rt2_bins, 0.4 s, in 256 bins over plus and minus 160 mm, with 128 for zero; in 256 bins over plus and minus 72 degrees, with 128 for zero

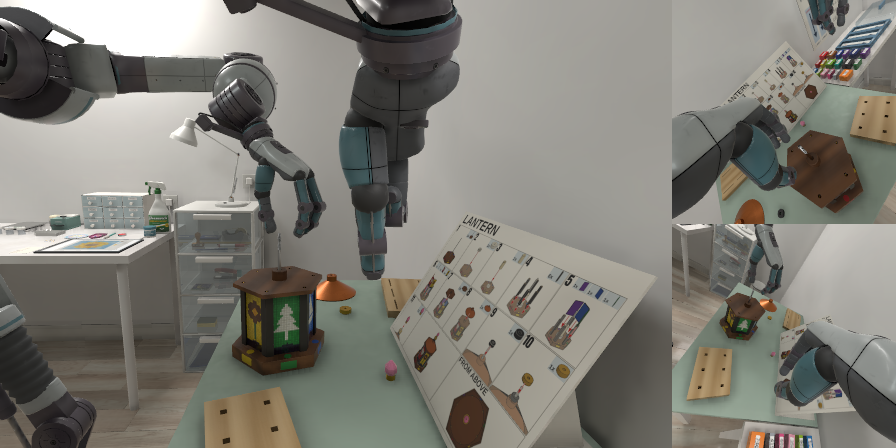R 718 -402 285, 1 0 -100, 26 97 0, 3, tips 22 41 153, 24 75 155, 9 54 93. L 613 -43 242, 1 0 -100, -91 42 -1, 44, tips 21 -25 153, 33 -90 155, 9 -90 154. Base. Camera 657 -726 371, 7 98 -18, 100 -7 2

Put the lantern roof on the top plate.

0 128 128 128 128 128 128 247 128 128 128 128 128 128 128 128 128 153 193 99 128 128 125 160 128 128 128 128 128 128 128 128 128 128 128 128
